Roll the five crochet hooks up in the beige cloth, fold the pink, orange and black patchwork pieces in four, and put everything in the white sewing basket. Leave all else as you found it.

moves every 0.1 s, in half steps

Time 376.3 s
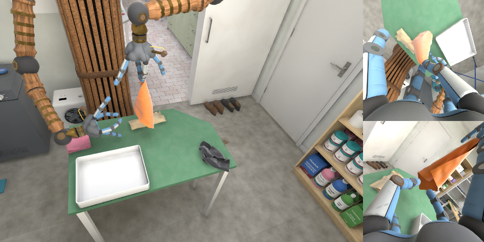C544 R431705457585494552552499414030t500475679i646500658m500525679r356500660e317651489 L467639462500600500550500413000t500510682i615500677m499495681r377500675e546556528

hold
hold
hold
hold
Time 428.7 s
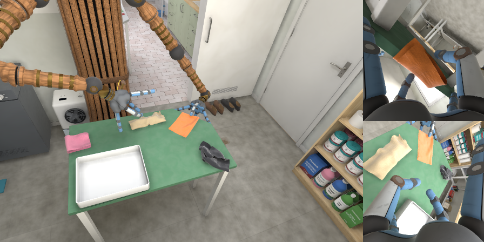C544 R461698463569570517541481411028t500476679i644500660m500524679r354500658e317612429 L545760521456513411506599512084t500551679i644500659m500448679r355500658e510670595

Le501500489
hold
Lr496499496
Lt500497500i502500498m500503500r499499499
L496492499t500495500m500505500
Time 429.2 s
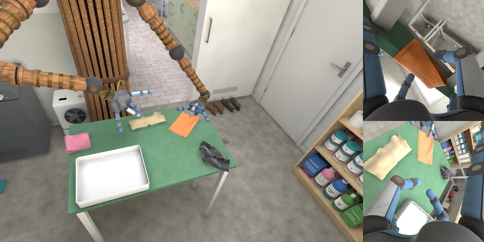C544 R461698463569570517541481411028t500476679i644500660m500524679r354500658e317612429 L544760520456513411506599512083t500551679i644500659m500448679r354500658e510670595

L496488499t500495500m500505500
L496486501t500495500m500505500
L496488501t500495500m500505500e493504512
L499490502t500495500m500505500e493502506
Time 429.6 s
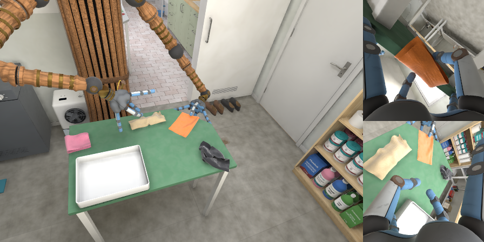C544 R461698463569570517541481411028t500476679i644500660m500524679r354500658e316612429 L544758520456514411506599512070t500544679i643500660m500454679r354500658e508670600

L500492506501502498500t500495500m500505500e501498502
L503494512t500495500m500505500e506494500
L504496515502500499500t500495500m500505500r499500499e506496500
L504496515504500499500t500495500m500505500
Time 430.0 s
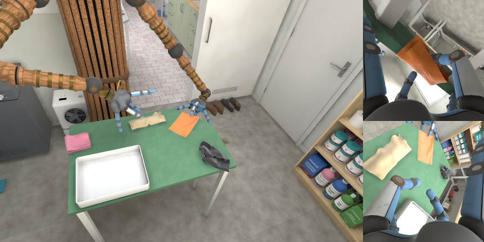C544 R461698463569570517541481411028t500476679i644500660m500524679r354500658e316612429 L545758522456515412507599513060t500539679i643500660m500459679r355500659e508670601

L505492517505500497500t500495500m500505500
L505492517507500496500t500495500m500505500
L504488515507502496500t500495500m500505500e508484531
L506484509505502495500t500495500m500506500e531464531
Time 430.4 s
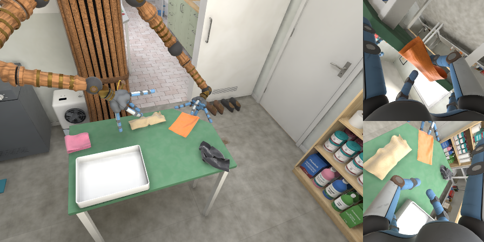C544 R461698463569570517541481411028t500476679i644500660m500524679r354500658e316612429 L547756526456520413509598518047t500532679i643500660m500466679r356500659e508668608

L505484509505500495500t500495500m500506500e551450534
L502488514506500498500t500495500m500506500e550444530
L501488518508500498500t500495500m500506500e537454529
L502484514507500496500t500495500m500506500e526460528
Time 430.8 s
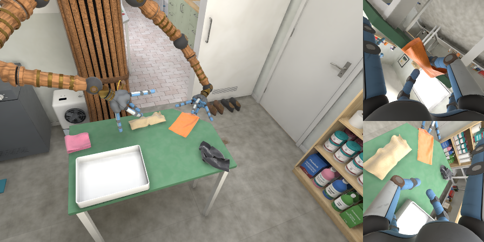C544 R461698463569570517541481411028t500476679i644500660m500524679r354500658e316612429 L548754528456525414511597523034t500526679i643500660m500472679r356500659e517657616

L501482510507500496500t500495500m500506500e525460524
L500484508507500496500t500495500m500506500e526462520
L502484506505500497500t500494500m500506500e523468515
L501486504505500497500t500494500m500506500e518474512
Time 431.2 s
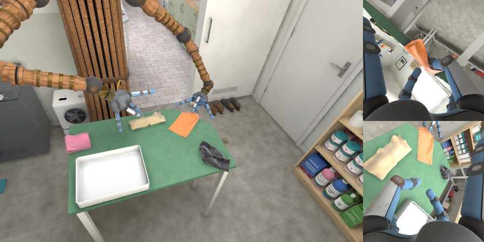C544 R461698463569570517541481411028t500476679i644500660m500524679r354500658e316612429 L549751530457531415514595528021t500520679i643500660m500479680r356500659e521648622

L501490502507502496500t500494499m500507499e515478508
L501494502508502498500t500494499m500507499e514480505
L501494502508500498500t500495500m500506500e513482503
L499496502507500496500t500496500m500505500e511482503
